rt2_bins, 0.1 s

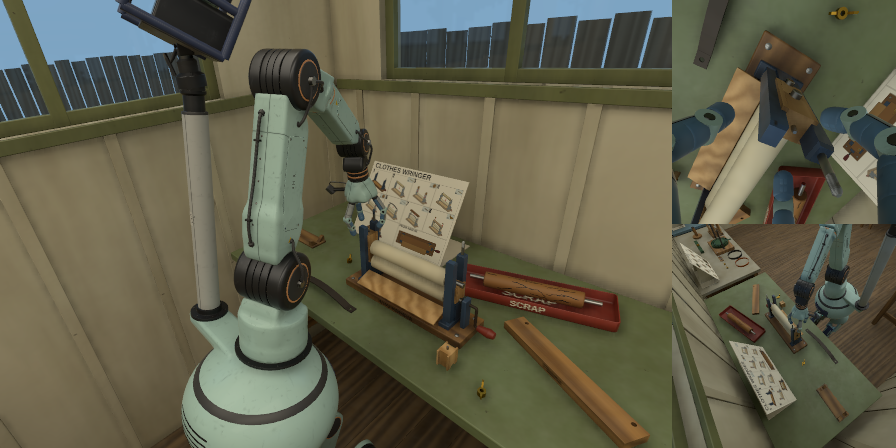R 364 129 229, 13 0 -99, 99 0 13, 72, tips 0 -51 147, 36 20 148, -35 20 148. Base. Camera -347 -580 740, 57 68 -45, 74 -67 -8

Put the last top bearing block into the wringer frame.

0 126 122 139 128 128 128 132 128 130 128 128 128 128 128 128 128 128 128 128
